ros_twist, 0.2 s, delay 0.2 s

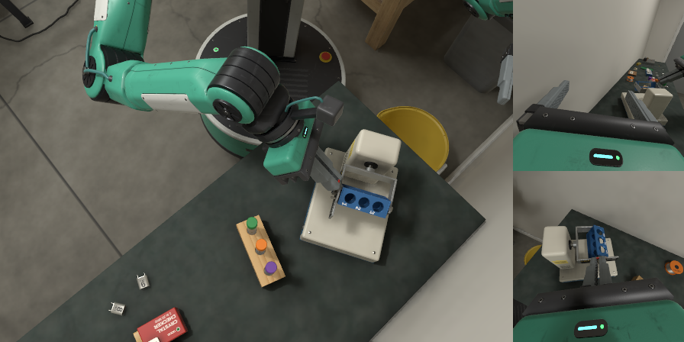R 627 95 159, 33 66 -68, 94 -23 24, 5. L 505 405 215, 97 -25 -7, -25 -96 -12, 110. Camera 809 -16 728, -31 -1 -95, -7 100 2

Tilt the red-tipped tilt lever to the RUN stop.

right_twist: {linear: {x: 0.022, y: -0.006, z: -0.002}, angular: {x: 0.18, y: 0.65, z: 0.01}}
right_gripper: {position: 0.000}
left_twist: {linear: {x: 0.000, y: 0.000, z: 0.000}, angular: {x: 0.00, y: 0.00, z: 0.00}}
left_gripper: {position: 0.110}
